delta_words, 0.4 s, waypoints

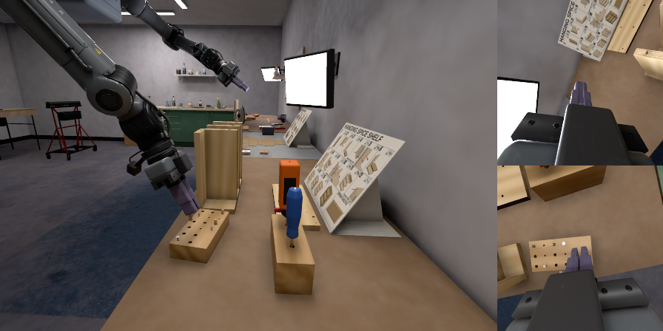R -124 244 495, 45 89 -5, -13 0 -99, 6. L -15 -27 1117, 77 58 -28, -63 76 -17, 0. Base. Camera 1227, 1 28 96, 100 -2 0

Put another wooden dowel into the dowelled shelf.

R right 2 up 138 away 46 tipaway 1 ccw 17 tipright 6 close 6 L right 0 open 1 B500500500
